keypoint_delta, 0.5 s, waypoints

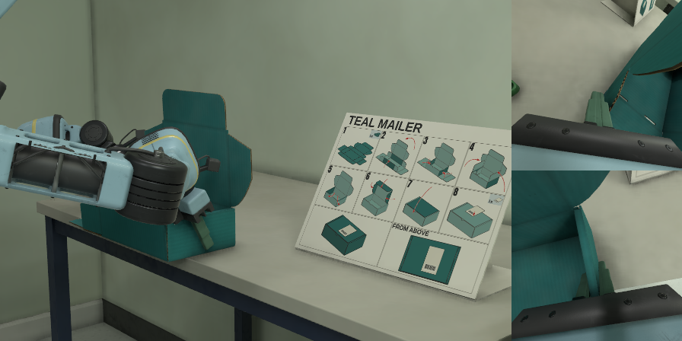R -105 431 1548, 36 89 29, 64 -1 -77, 9. L -242 410 1838, 67 65 -36, -37 -13 -92, 0. Base. Camera 1235, 0 18 98, 100 1 0

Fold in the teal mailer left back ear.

R499503501509499493498498505 L479488410495532560479532562 B500500500
